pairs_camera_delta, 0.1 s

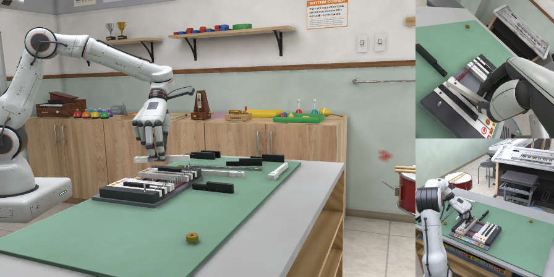R -159 54 1359, 7 99 14, -22 15 -96, 7, tips 21 53 176, 33 81 178, 8 81 178, -14 60 79, -31 59 72. Base. Camera 387, -4 -98 -17

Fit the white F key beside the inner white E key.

position x=-3 y=+16 z=-30 rotation rx=-0.5 ry=+11.3 rz=+2.3 grip=-7 thumb thumb_x=+2 thumb_y=+18 thumb_z=-6 index index_x=-2 index_y=-10 index_z=-4 middle middle_x=+0 middle_y=-8 middle_z=-4 ring ring_x=+0 ring_y=+0 ring_z=+0 little little_x=+1 little_y=+0 little_z=+0
